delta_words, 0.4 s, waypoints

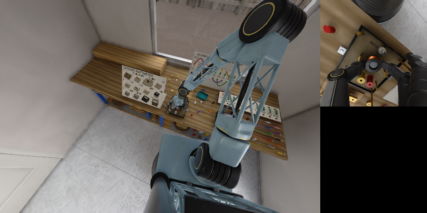R 161 862 478, -5 100 -1, -98 -6 -19, 36, tips 0 -31 175, 30 96 176, 0 28 178, -30 105 172. Base. Camera 1663, 0 87 49, 100 0 0

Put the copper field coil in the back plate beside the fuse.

R down 9 close 15t500508497i500500500m500487496r500503497 B500500500
